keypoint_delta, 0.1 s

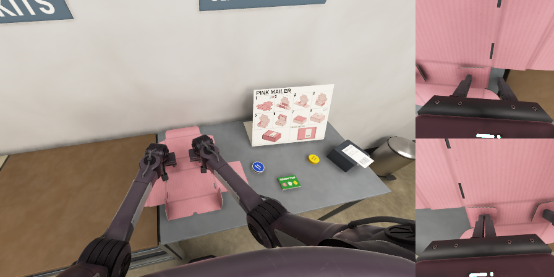R -32 747 473, -5 96 27, -98 0 -20, 3. L -202 748 438, -5 96 27, -98 0 -20, 60. Base. Head -12 50. Camera 771, 0 77 63, 100 0 0

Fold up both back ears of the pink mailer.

R506486502504501500495500498 L495486499495500498504501500 B500500500
